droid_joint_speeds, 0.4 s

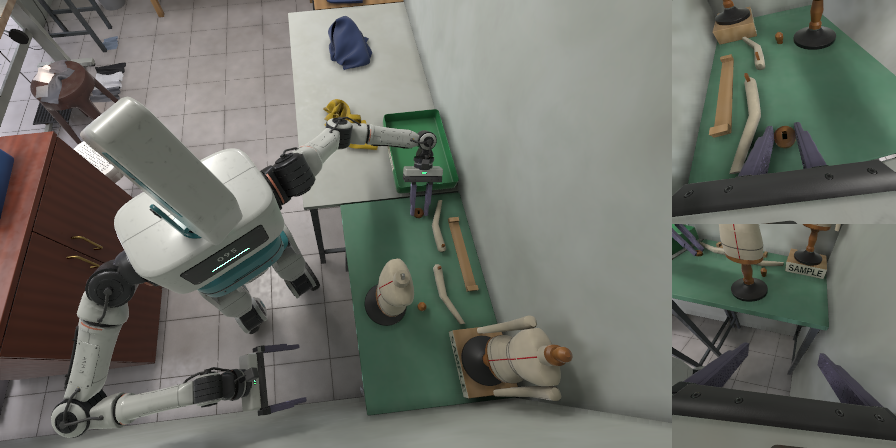R joints 50 51 -67 124 -118 50 2, 428 -36 910, 30 64 -71, 91 -42 0, 128. L joints 135 134 -124 70 -73 83 -95, 226 615 819, 57 -42 -71, -59 -81 0, 38. Torso joints 381. Base. Camera 498 75 1950, -33 21 -92, 58 81 -2

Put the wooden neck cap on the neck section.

[0.00, 0.00, 0.00, 0.00, 0.00, 0.00, 0.00, 0.00, -0.18, -0.02, 0.21, 0.20, 0.07, 0.06, 0.18, 0.78, 0.000, 0.000, 0.000, 0.000]
